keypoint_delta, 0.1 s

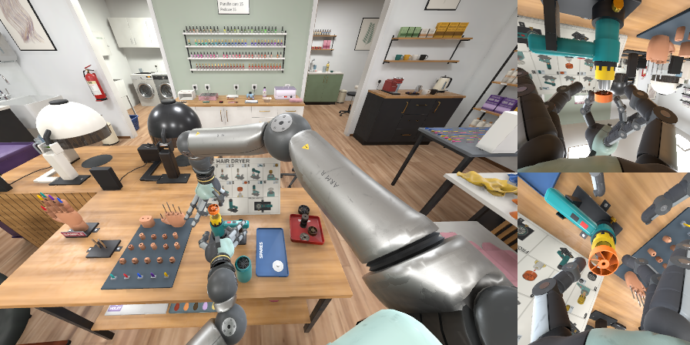R -183 529 475, 1 100 0, -69 0 -72, 53, tips 0 -36 145, 23 100 132, 0 34 146, -23 101 131. L -154 572 393, -27 34 90, -96 -1 -28, 61, tips 0 40 145, 23 -101 131, 0 -39 147, -23 -101 131. Base. Head -24 36. Camera 729, 0 59 80, 100 0 0

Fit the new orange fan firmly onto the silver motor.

R500500500504500502498500495t500500499i500504496m500501500r500502499 L500500500496500499504500501t500500500i500498498m500500500r500498498 B500500500 E501500
